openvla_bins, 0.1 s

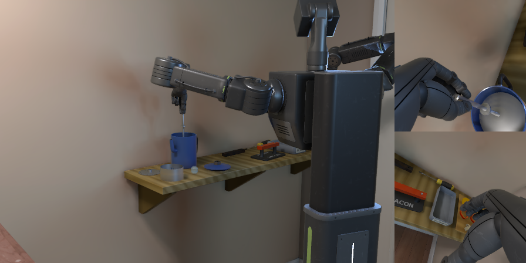R 521 -148 1928, 0 98 18, -34 -16 93, 81, tips 13 -10 103, 18 89 104, 3 90 105, -11 90 102, -24 88 86. L -63 -86 1877, 0 98 18, 6 18 -98, 0, tips 13 -33 104, 20 -47 105, 5 -43 105, -8 -35 52, -18 -34 47. Base. Camera 490, 0 -98 -18

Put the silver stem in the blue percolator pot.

128 128 128 128 128 128 255 128 128 128 128 128 128 128 128 128 128 128 128 128 128 128 128 141 130 128 128 129 1 128 128 128 128 128 128 128 128 128 128 128 128 128 128 128 128 128 128
